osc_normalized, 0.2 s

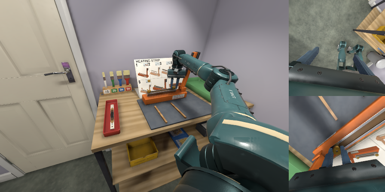R 426 -646 102, 0 0 -100, 76 65 0, 23. L 309 279 220, 0 0 -100, 0 -100 0, 110. Base. Head -42 29. Camera 96 -61 384, 65 -58 -49, -67 -74 0

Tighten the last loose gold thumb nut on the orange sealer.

[0.000, 0.000, 0.000, 0.000, 0.000, -0.098, 0.30, 0.000, 0.000, 0.000, 0.000, 0.000, 0.000, -1.00, 0.000, 0.000, 0.000, 0.000, 0.000]
